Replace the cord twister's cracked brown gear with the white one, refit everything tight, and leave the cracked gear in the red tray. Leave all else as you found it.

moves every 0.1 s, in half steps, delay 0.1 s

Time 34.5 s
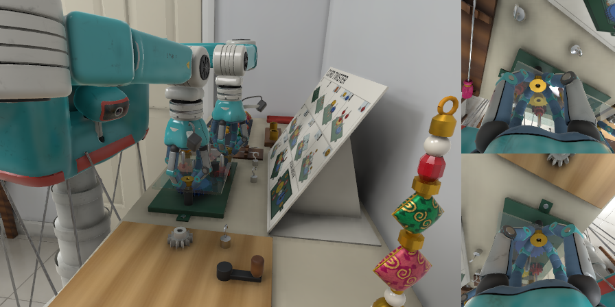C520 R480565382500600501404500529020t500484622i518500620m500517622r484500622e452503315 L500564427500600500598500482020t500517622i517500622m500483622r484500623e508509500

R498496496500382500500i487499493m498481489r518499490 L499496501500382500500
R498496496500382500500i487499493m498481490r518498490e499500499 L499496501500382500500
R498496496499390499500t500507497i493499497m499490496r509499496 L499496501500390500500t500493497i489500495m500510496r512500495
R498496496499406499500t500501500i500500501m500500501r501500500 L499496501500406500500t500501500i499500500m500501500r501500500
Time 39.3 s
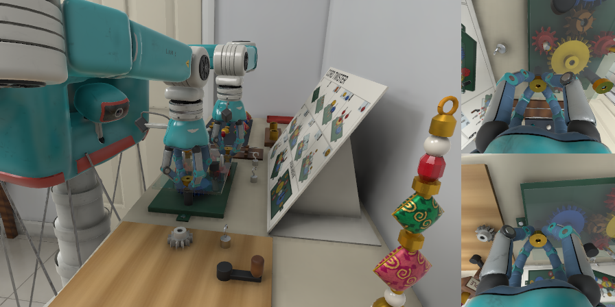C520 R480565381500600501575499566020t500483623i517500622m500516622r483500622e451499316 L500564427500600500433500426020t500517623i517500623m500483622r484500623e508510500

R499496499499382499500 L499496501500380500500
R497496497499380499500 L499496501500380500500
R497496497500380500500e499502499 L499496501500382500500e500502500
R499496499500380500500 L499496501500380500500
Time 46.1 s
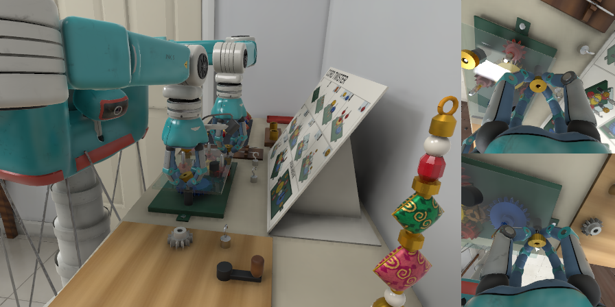C520 R479564381500600500441500419015t500485621i512500620m500513620r485500621e451504315 L500563427500600500548500588020t500517622i517500622m500484622r484500622e508507500

Ri488502493m503481488r518502489 Li485502493m501513494r514502493
Ri488502493m502481488r518502489 L499496501500500500500i485502493m501513494r515502493
Ri488503493m502481488r518503489 Li485502493m501513494r515502493
Ri488503494m502481488r518503490 Li484502492r515502492
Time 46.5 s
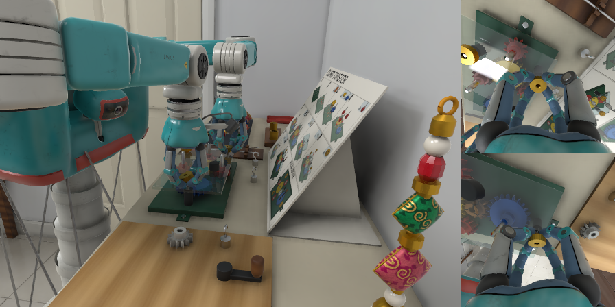C520 R479564381500600500444500417015t500485621i512500620m500513620r485500621e451504315 L500563427500600500546500589021t500518622i517500623m500483622r483500622e508507500

R506494503499498499500t500505498i494502497m501490495r510502495 Li485502492m501513493r515502492
R506496503499492499500t500501500i499500500m500499500r501500500 Li485502492m501513493r515502492
R506498503501506499500t500499500i501500500m500501500r499500500 Li485502492m501513493r515502492
R504498501501538499500t500497500i503500500m500502500r498500500 Li485502492r515502492
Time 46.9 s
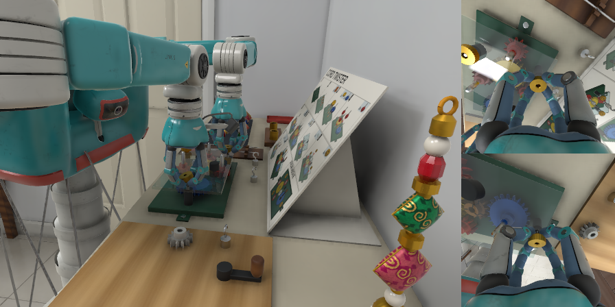C520 R479564381500600500446499416017t500484622i513500620m500514621r484500622e452504315 L500563427500600500546500589021t500517622i517500623m500483622r483500623e508507500

R501498501500572500500t500496500i504500500m500503500r497500500 Li485502492r515502492
R501498501500600500500m500502499r498500499e500492500 Li485502492m501513494r515502492
R499498501500614500500 Li485502492m501513494r515502492
R497496500500618500500 Li485502492m501513494r515502492
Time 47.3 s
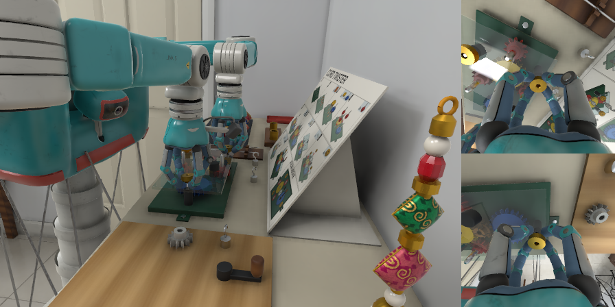C520 R480565381500600500413500451023t500481622i516500621m500517621r480500622e452504315 L500563427500600500546500589021t500517622i517500623m500483622r483500622e508507500

R497496500500618500500 Li485502493m501513494r515502493
R499496501500620500500 Li485502493m501513494r515502493
R499496501500620500500e500490500 Li485502492m501513494r515502492
R499496501500618500500 Li484502492m501513494r515502492
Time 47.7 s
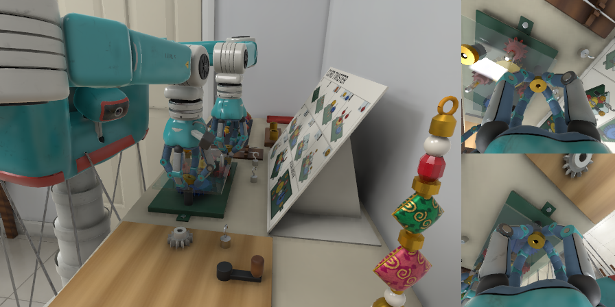C520 R480565381500600500407500537025t500480622i517500621m500518620r479500621e451503315 L500563427500600500546500589021t500517622i517500623m500483622r483500623e508507500

R497498500500618500500 Li484503492m501513494r515503492
R499498501501618501500 Li485503492m501513494r515503492
R500496500501620501500e499488501 Li485503492m501513494r515503492
R500496500500618500500 Li485503492m501513494r515503492
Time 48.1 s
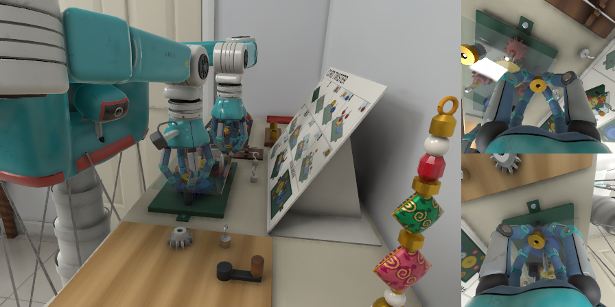C520 R480565381500600500470500596025t500480622i517500621m500518620r479500621e451502315 L500563427500600500546500589021t500517622i517500623m500483622r483500622e508507500

R497496500500620500500 Li484503492m501513494r515503492
R497498500501620501500m500499500 Lt500490495i483503492m501514493r516503492
R499498501501618501500i499500499 Li485503492m501513494r515503492
R500496500499618501500e502490504 Li484503492m501513494r515503492
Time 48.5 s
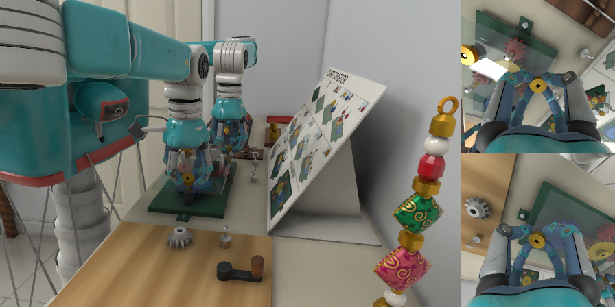C520 R480565381500600501556499583025t500480622i518500621m500519620r480500621e451500315 L500563427500600500546500589021t500517622i517500623m500483622r483500622e508507500

R499496499499618501500t500502502i505500502m500506503r501500502 Li484503492m501513494r515503492
R497496500500620500500 Li484503492m501513494r515503492
R499498501501610499500t500503501r502500501 Li484503492m501513494r515503492
R499498501500588500500t500504500r504500500e500488503 Li484503492m501513494r515503492
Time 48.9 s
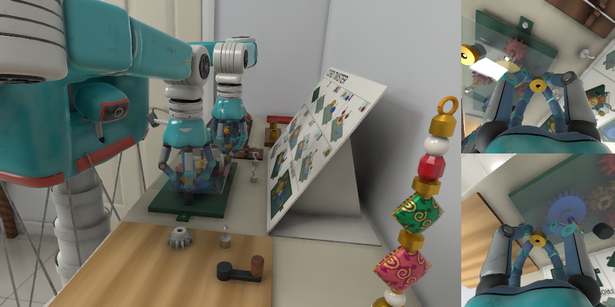C520 R480564381500600500600500498028t500481624i522500622m500523623r480500623e451499316 L500563427500600500546500589021t500517622i517500623m500483622r483500622e508507500

Rt500504499i498500500m500496499r503500499 Li484503492m501513494r515503492
R499496501500486500500t500509496i488500496m500487495r511500495 L499498501i484503492m501513494r515503492
R500498500501438499500t500515492i480500491m500479490r518500490 Li484503492m501513494r515503492
R500496500501404499500t500516490i480500489m500480489r520500488 Li484503492m501513494r515503493
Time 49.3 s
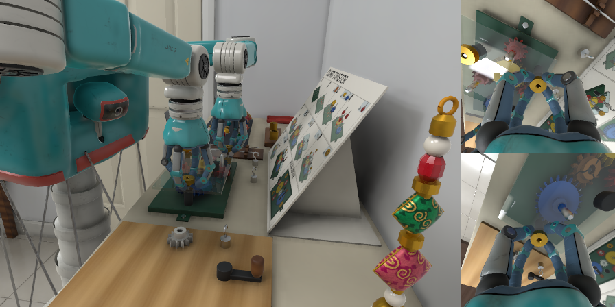C520 R480565381500600500597500477024t500483624i520500622m500520622r483500622e451497316 L500563427500600500546500589021t500517622i517500623m500483622r483500622e508507500

R500494500499384499500t500515491i482500490m500484491r519500489 Li484503492m501513494r514503493
R500494503499378499500r517500491 Li484503492m501513494r514503493
R500494503500380500500e501502501 Li484503492m501513494r515503492
R499494504500380500500t500513493i481500490m500483491 Li484503492m501513494r515503492
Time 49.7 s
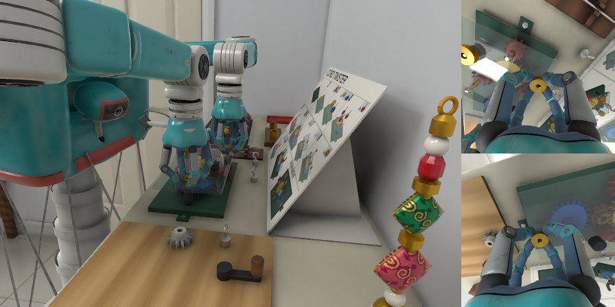C520 R480565381500600500585500553020t500485622i519500622m500518621r485500621e451500316 L500563427500600500546500589021t500517622i517500623m500483622r483500622e508507500

R499494504501378499500 Li484503492m501513494r515503493
R497494503501378499500 Li484503492m501513494r514503493
R497494503500380500500e501506501 Li484503492m501513494r514503493
R497494503499380499500 Li484503492m501513494r514503493
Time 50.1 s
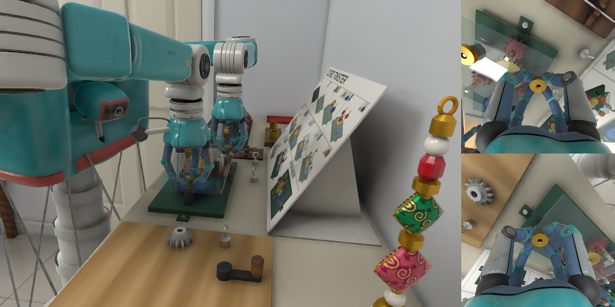C520 R480564381500600501512499599020t500485622i518500622m500519621r485500622e451501315 L500563427500600500546500589021t500517622i517500623m500483622r483500622e508507500

R494496503499378499500m500481490r517500490 Li484503492m501513494r515503493
R494496503500378500500e501502499 Li484503491m501513494r515503492
R493496502500378500500 Li484503491m501513494r514503492
R493496502500378500500t500511494i484500491r519500489 Li484503491m501513494r514503492
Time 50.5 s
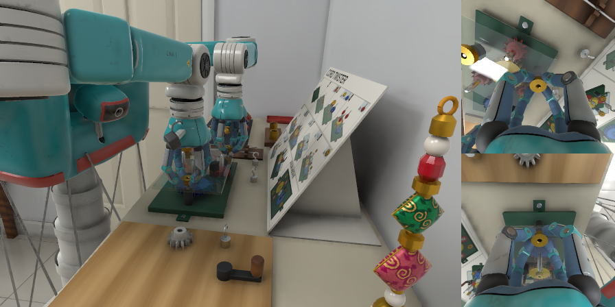C520 R481564381500600500431500572020t500486622i517500621m500520622r484500622e452502315 L500563427500600500546500589021t500517622i517500623m500483622r483500623e508507500

R494496500499380499500 Li483503491m501514493r516503492
R494496500499378499500e500502500 Li484503492m501513494r514503493
R494496500500378500500i485500492m499481490r521500487 Li484503492m501513494r514503493
R493496499499378501500m499481490r520500488 Lt500489495i482503491m501515493r517503492
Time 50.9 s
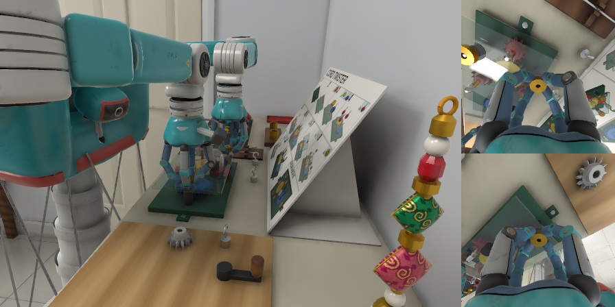C520 R481564381501600500400501491020t500485622i516500621m500519621r483500622e452503315 L500563427500600500546500589021t500517622i517500622m500483622r483500622e508507500

R496496499499390499500t500513493m499483491r521500487 Lt500488494i480503489m501518491r519503490
R497496497499414499500m499483491 Lt500490495i484503492m501513494r514503493
R497496497500444500500m498484491r521500488 Li483503491m501514493r515503492
R497496497499474501500m498483491 Lt500488494i481503490m501516492r518503491
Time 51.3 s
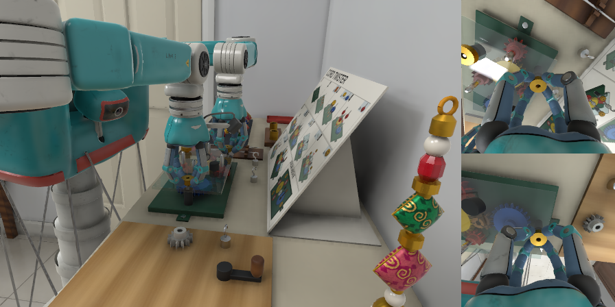C520 R480564382501600500435501424020t500484622i517500621m500518621r483500622e452505315 L500563427500600500546500589020t500517622i517500622m500483622r483500622e508507500

Rm498484491 Lt500487493i479503488m502519490r520503489
R497496497500498500500m498484492 Lt500490495i484503492m501513494r514503493
Rm498484492 Li483503491m501514493r515503492
Rm498484492 Lt500488494i481503490m502516492r518503491
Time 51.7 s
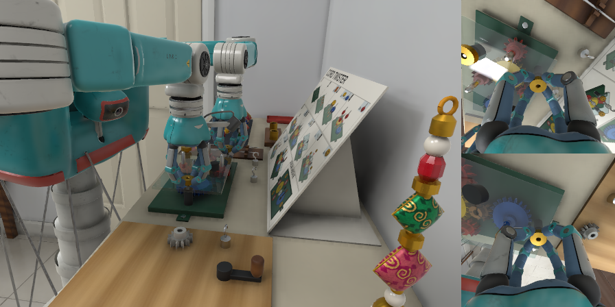C520 R480564382500600501444501417020t500484622i517500621m500518621r483500622e452505315 L500563427500600500546500589020t500517622i517500622m500483622r483500622e508507500

R497492497m497484492e500488503 L499494501t500490495i484503492m501513494r514503493
R497480497m497484492 L499486501i484503492m501513494r514503493
R497466494499510499500t499514493i485499492m497484492 L499476501i483503491m501514493r516503492
R497448489499528499500i485499492m497484492 L500464500500502500500t500488494i481503490m502517492r518503491
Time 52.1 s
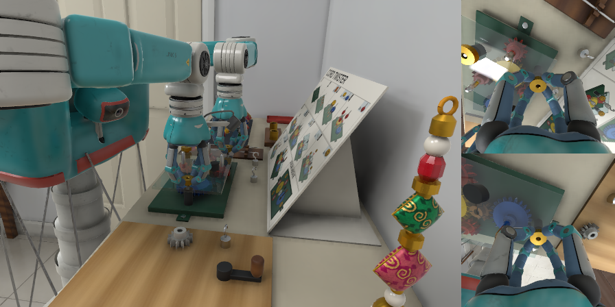C520 R480563381500600501444501417020t500484623i517500621m500517621r483500622e452504315 L500562427500600500546500589021t500517622i517500622m500483622r483500622e508507500

R498448473500550500500t500515492i485500492m500485492r518500490 L504464498499508499500t500490495i483503491m502514493r515503492
R500472453500572500500i492500496m500492496r510500495 L516476501500516500500i484503492m502513494r514503493
R503496431499590501500 L531492502500524500500i484503492m502513494r514503493
R502510411500600503500t500493504i509500506m500509506r492500505e444494452 L547506503500532500500i484503492m502513494r514503493
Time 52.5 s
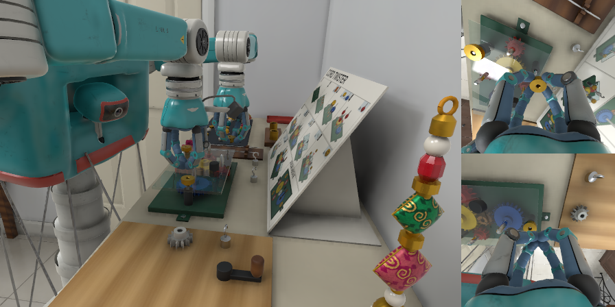C520 R480555376501600500419501441001t500493618i507500616m500507617r494500617e447499311 L502556428500600500551500586021t500517622i517500622m500483622r483500622e508504500

R501520398501608501500t500499501i501500502m500501502r499500501 L552520503500534500500i484503492m502513494r514503493
R500526392500612500500t500493504i507500505m500507505r491500505 L552530503500534500500i484503492m502513494r514503493
R501522418500586500500i505500503 L537526502500526500500i484503492m502513494r514503493
R501508462500540500500 L514512503i484503492m502513494r514503493
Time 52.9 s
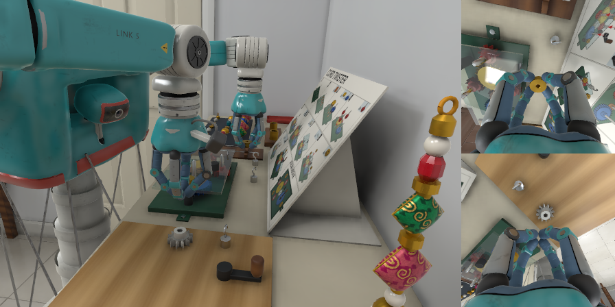C520 R481559354500600501401500517008t500490621i510500620m500511620r491500620e434499300 L513560428500600500570500571021t500517622i517500622m500483622r483500622e508508501

Li484503492m502513494r514503493
Rt500499500i501500501 L499496501500500497500i484503492m502513494r514503493
Li484503492m502513494r514503493
L497496500i484503492m502513494r514503493
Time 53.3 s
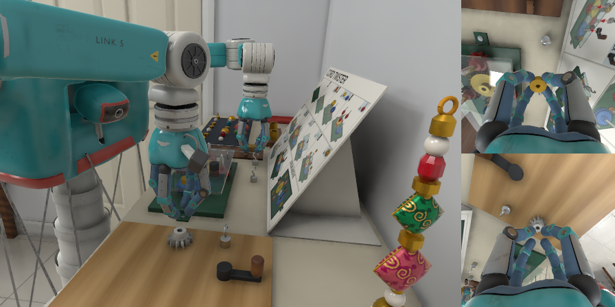C520 R481561350500600501406500534016t500485623i515500623m500515623r485500623e431500298 L515562429500600500574500567021t500517622i517500622m500483622r483500622e508509501

Li484503492m502513494r514503493
Li484503492m502513494r514503493
R499496501500502500500t500497500i503500500m500503500r497500500 Li484503492m502513494r514503493
R499494510500524500500t500491500i509500500m500509500r491500500 L504502501i484503492m502513494r514503493
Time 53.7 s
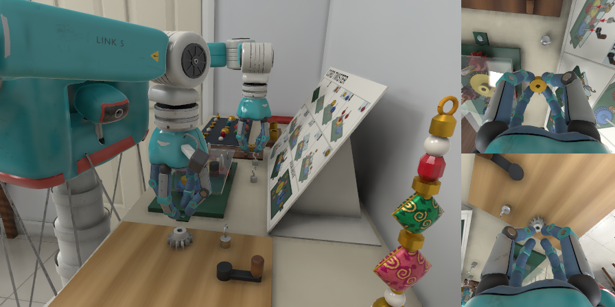C520 R481561350500600501406500534017t500485623i515500623m500515623r485500623e431500298 L515562428501600500574499567021t500517622i517500622m500483622r483500622e508508501

R498492523499554501500 L511508503500502500500i484503492m502513494r514503493
R496488533499576501500 L511528503499504501500i484503492m502513494r514503493
R497488538500588500500 L507548501499506501500i484503492m502513494r514503493
R495486540500596500500e525486521 L501552499500508500500i484503492m502513494r514503493
